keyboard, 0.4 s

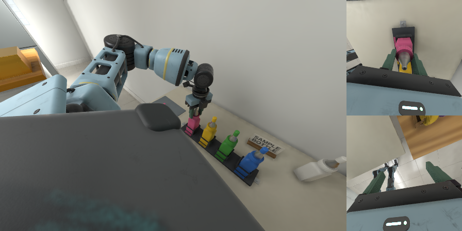R 412 309 -252, 1 100 0, 52 -1 -85, 110. L 112 419 407, -1 100 1, 90 0 44, 42. Base. Head 58 47. Camera 559, 0 73 69, 100 0 0

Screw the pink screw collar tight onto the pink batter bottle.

L> a1 k1 e47 x9
